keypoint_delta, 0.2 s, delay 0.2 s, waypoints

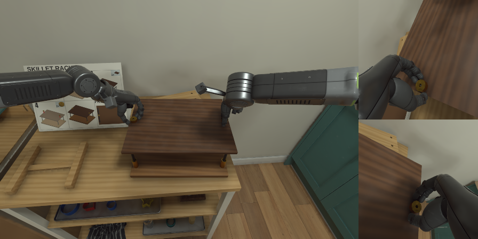R 168 438 462, 0 100 0, 29 0 96, 31, tips 16 23 124, 24 69 125, 6 69 126, -10 42 59, -22 40 53. L -171 439 462, 0 100 0, -71 0 -70, 28, tips 15 -26 124, 23 -70 125, 7 -68 125, -10 -43 56, -22 -42 51. Base. Head 0 44. Camera 1129, 0 69 72, 100 0 0

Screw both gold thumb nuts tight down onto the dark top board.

R500501500523500503477500497t499501500i500500500m500500500r500500505l501500504 L502500500522501482479501517t500500500i501500500m500499500r500502504l500502504 B500500500 E504500
